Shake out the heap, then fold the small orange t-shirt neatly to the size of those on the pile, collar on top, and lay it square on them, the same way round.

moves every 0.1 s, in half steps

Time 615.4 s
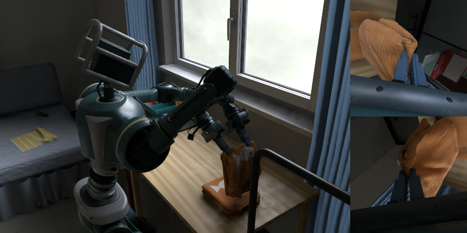C525 R541669516555570454471567568006e527583486 L563669532535572440536431438006e478633600

hold
hold
hold
hold
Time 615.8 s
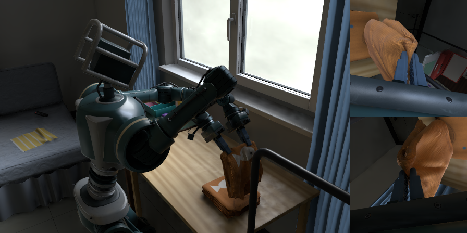C525 R541669516555570454471567568006e527583486 L563669532535572440536431438006e478633600

hold
hold
hold
hold
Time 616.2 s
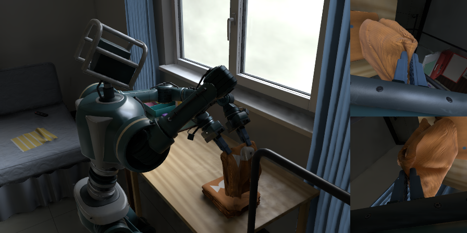C525 R541669516555570454471567568006e527583486 L563669532535572440536431438006e478633600

hold
hold
hold
hold
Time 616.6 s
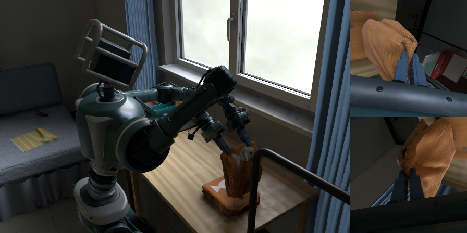C525 R541669516555570454471567568006e527583486 L563669532535572440536431438006e478633600

hold
hold
hold
hold
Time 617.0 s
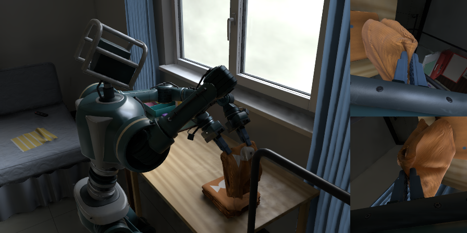C525 R541669516555570454471567568006e527583486 L563669532535572440536431438006e478633600

hold
hold
hold
hold
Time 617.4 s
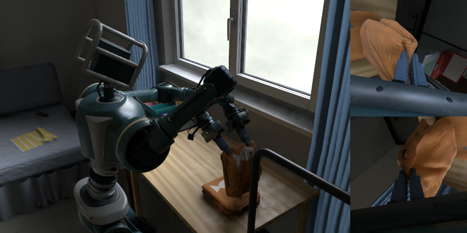C525 R541669516555570454471567568006e527583486 L563669532535572440536431438006e478633600

R509502482494500498500 L510500482497500497500
R519504464489502496500 L521502465493500495500
R524506457487502493500 L524504456491500495500
R520506460487502493500e515516486 L523506459491500495500
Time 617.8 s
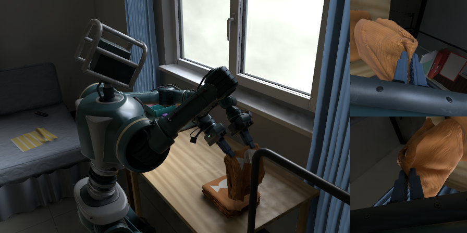C525 R544670510556566449474572564006e527583484 L567670526536569438535428440006e480635595

R516506465487502493500e521524484 L518506466491500495500
R515508469489502494500e516522491 L517508470489500494500
R513510475489502494500 L514508477489500494500
R510510482489502494500 L510510482491500495500
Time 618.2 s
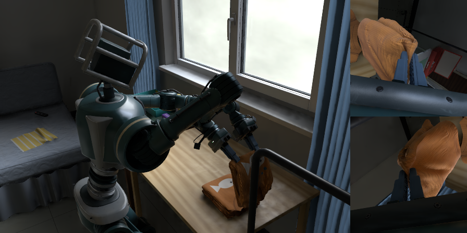C525 R547672504558559444477578559006e531587482 L570671520539563433532423445006e482639589

R507514487491502497500 L508512488495498496500
R505516491 L504514489
R505518491498500499500 L503518491498500499500
R505520493499500497500 L505520493
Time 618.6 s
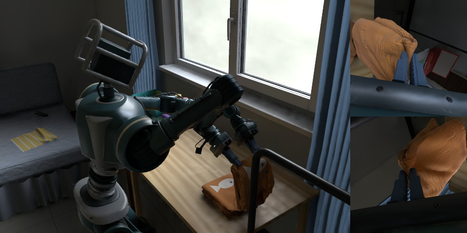C525 R548675502558556441479580556006e532590484 L572674517540561432531421447006e482642587

R501522496 L503522497498500499500
R501522498 L501522498
R501514498 L500514500498500499500
hold
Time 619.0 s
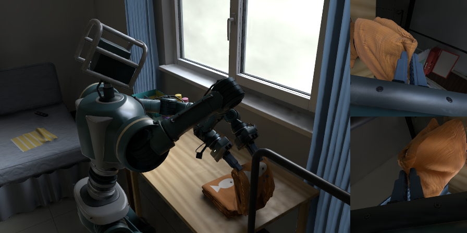C525 R549679501559555441480581555006e533593486 L572679517540560431530420448006e482644585

hold
hold
hold
hold
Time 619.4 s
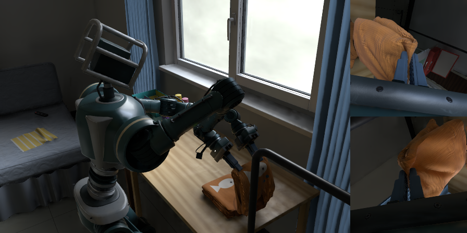C525 R549679501559555441480581555006e533593486 L572679517540560431530420448006e482644585

hold
hold
hold
hold
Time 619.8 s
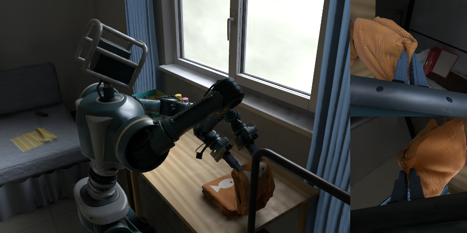C525 R549679501559555441480581555006e533593486 L572678517540560431530420448006e482644585

hold
hold
hold
hold
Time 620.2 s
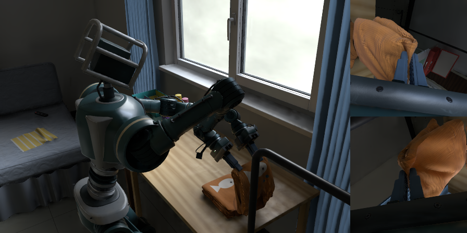C525 R549679501559555441480581555006e533593486 L572678517540560431530420448006e482644585

hold
hold
hold
hold
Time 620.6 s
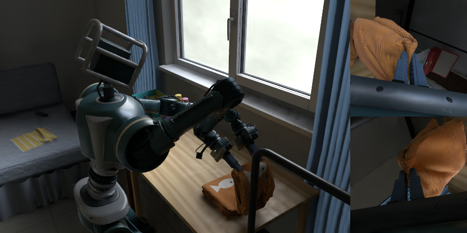C525 R549679501559555441480581555006e533593486 L572678517540560431530420448006e482644585

hold
hold
R499510502 L500510500
R499518504 L497518501e499504502
R498520506500500500500 L496522505
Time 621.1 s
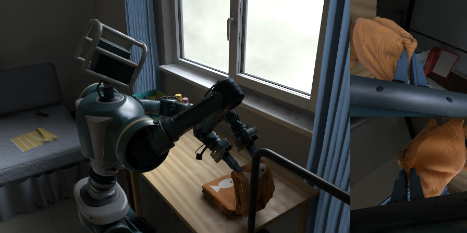C525 R549681501559555441480581555006e533594487 L572681517540560431530420448006e482645585

R495518509502500501500 L495516509
R492514512504500501500 L492514510
R490510516 L490510516
R486508521501500503500 L486508523
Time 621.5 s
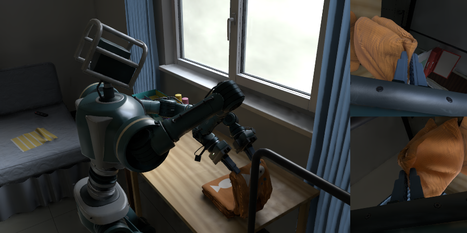C525 R547684504558557442479580557006e534596489 L570683519540560431530420448006e480647588

R484506528501500503500 L484508528502500501500
R480506531503500503500 L482506532
R480506533504500501500 L480506533
R480508533504498501500 L480508533
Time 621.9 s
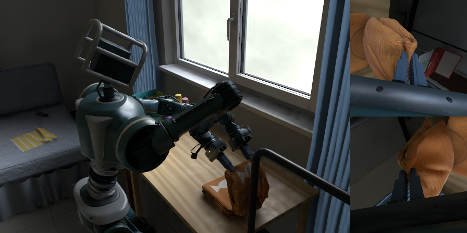C525 R543685510557559443478578558006e533598494 L567685525540561432531421447006e477648596

R480508533 L480508533
R480512531504500501500 L482510532502500501500e484498533
R480516531504500501500 L482514532
R482520532506498502500 L482518532501500503500
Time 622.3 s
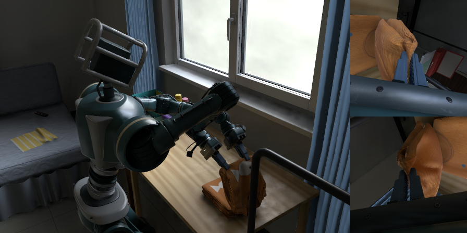C525 R539688517557561445477576560006e532601500 L563687532540562432531421446006e474649603

R482522532 L480522531501500503500
R482522532504500501500 L480524531
R480524531506500502500 L480526531502500501500
R481526529506498502500 L485526531502500501500
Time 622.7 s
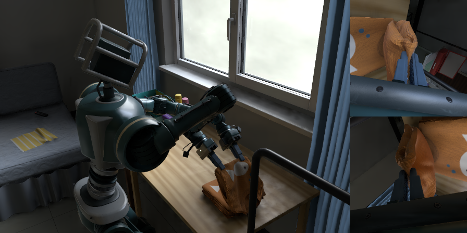C525 R535693523556563447476574563006e530605505 L558692539539563433532422446006e470652608

R484526528504498501500 L484526526504502501500
R484526526504498501500 L484526526503500503500
R484526526506498502500 L484526526503500503500
R485528524506498502500 L485528524503500503500e488504515
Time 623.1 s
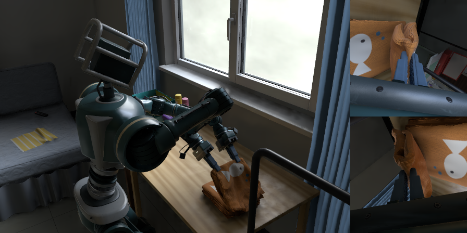C525 R532698529557566450474572565006e529610510 L555698545538565435533424444006e466654611

R485530524506500502500 L486530523503500503500e492502512
R486530523504500501500 L488530523503500503500
R488530521504498501500 L488530523503502503500
R489530519506498502500 L488530521503502503500
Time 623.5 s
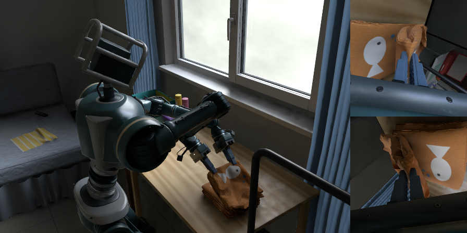C525 R529705534556568452473569567006e527615514 L552704550536568436534426442006e464655613

R489530519 L489528519503500503500
R487528519506500502500 L490528518505500504500
R490528518505498504500e497526508 L490528518505500504500
R490528516505498504500e505534498 L490530516503500503500
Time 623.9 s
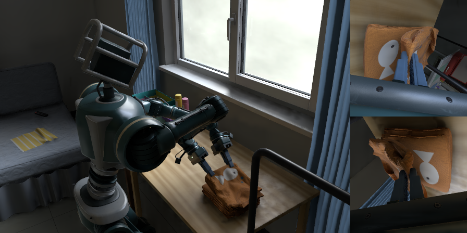C525 R527711538555570455471566569006e526620517 L550710553534570438536429439006e463657614

R491528514e502534501 L490528516503500503500
R493526514504500501500e499526504 L491528514503500503500
R493526514506500502500 L493524513503502503500
R495516509 L495516507
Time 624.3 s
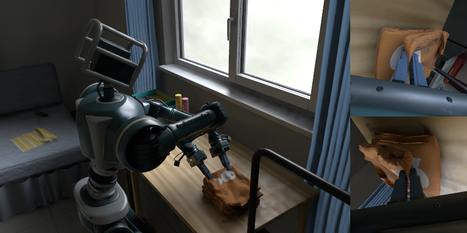C525 R525716541554573457470564571006e526626517 L548716556532572439537431438006e462659614

L499506502502500501500
R500500500 L500500500
hold
hold
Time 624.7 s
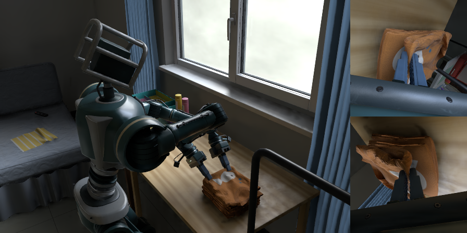C525 R525717541554573458470563571006e526627517 L548717557532573440538432437006e462659614

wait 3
R497502503 L497502503
R494504504 L494504506
R491506507 L491506507499500502500
R491506507499500502500 L493506508
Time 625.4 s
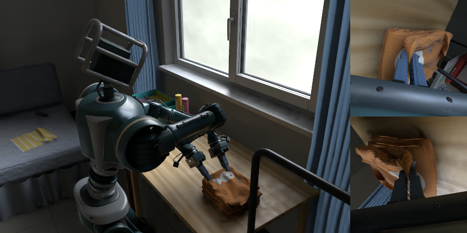C525 R524718542554573458470564571006e525628518 L547717558532573440538432437006e461659615

R491504507 L494506506
R494504506 L494506506
R496502505 L495502502
hold
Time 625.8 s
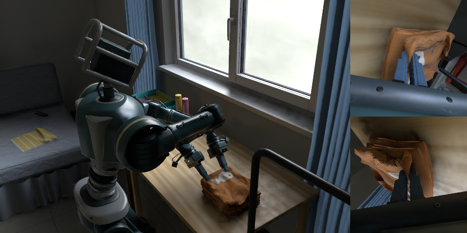C525 R522719543553573458469564571006e524629519 L546718559531573439538432437006e460660615

R500500500
hold
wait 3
R500500500500500500522 L500500500500500500522
hold
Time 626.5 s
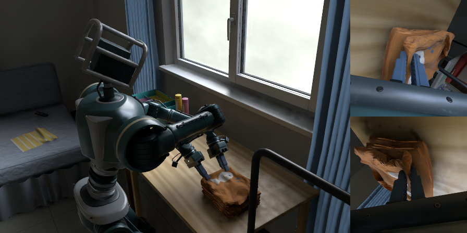C525 R522719543553573458469564571013e524629519 L546718559531573440538432437015e460660615

hold
hold
hold
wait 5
R497500508 L495500507
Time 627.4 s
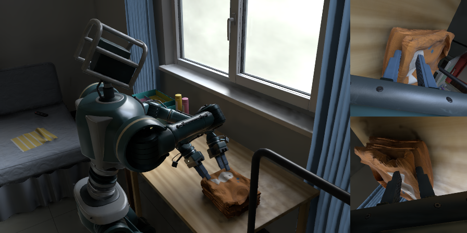C525 R522719543553573458469564571028e524629519 L546718559531573440538432437028e460660615

R493500514e497516503 L493500514
R489498519e497522501 L489500519
R489498519e494520506 L489498519
R488496521e490510509 L488498521
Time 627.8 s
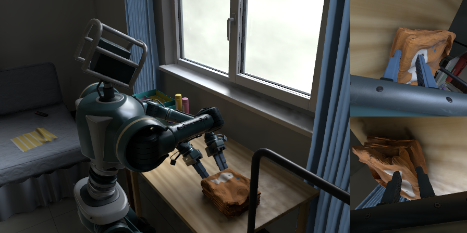C525 R520718547553573458469564571028e523632520 L543718563531573440538432437028e457660618

R484498522 L488498523
R483496524501498498500 L486496523
R483496524 L485496524
R481490525504500501500 L484492528502500501500
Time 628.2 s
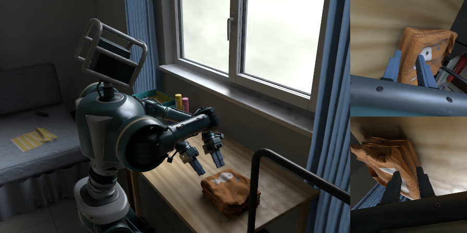C525 R517717552554573458469563571028e520633523 L540717568531573440538432437028e454659621

R476484526505500504500 L483486530505500504500
R471476528507498505500 L482476532507500505500e489472526
R467468527507498505500 L480470533507500505500e486466529
R463462527507500505500 L479464535507500505500
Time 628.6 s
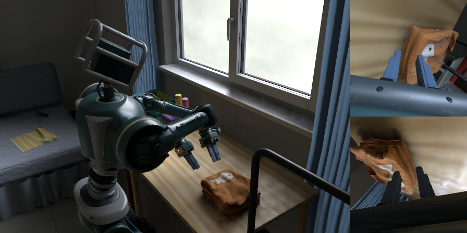C525 R510712558552577462467559574028e518631525 L536712575529577443540436434028e451654626

R464462525508500503500 L481464536508500503500
R475476517 L488476523504500501500
hold
hold
